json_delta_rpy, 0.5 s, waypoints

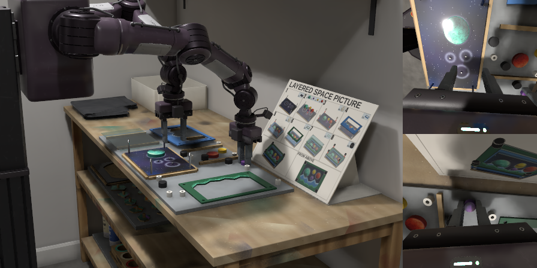R 613 -84 25, 0 0 -100, 17 -99 0, 23. L 413 26 98, 0 0 -100, 100 -2 0, 51. Base. Camera -229 -1536 609, 41 87 -28, 90 -43 0

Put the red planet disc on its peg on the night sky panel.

{"right": {"position": {"x": -29.7, "y": -18.9, "z": 52.9}, "grip": 0.00}, "left": {"position": {"x": 77.2, "y": 42.9, "z": -1.9}, "rotation": {"roll": -0.3, "pitch": 0.3, "yaw": -6.2}, "grip": 0.47}, "base": {"forward": -0.1, "left": 0.0, "turn_left": 0.0}}
